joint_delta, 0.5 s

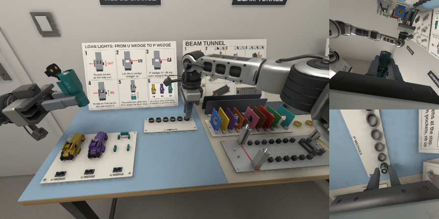R joints 94 22 -99 61 -83 85 -50, 570 -152 42, 0 0 -100, 100 -3 0, 25. L joints 42 59 -37 94 162 -68 98, 441 174 218, -1 -99 13, 100 -1 0, 28. Torso joints 368. Base. Camera 127 -10 396, 80 -9 -59, -11 -99 0

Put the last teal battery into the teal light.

R499500500499500499500489 L500500500500500500500472 B500500500
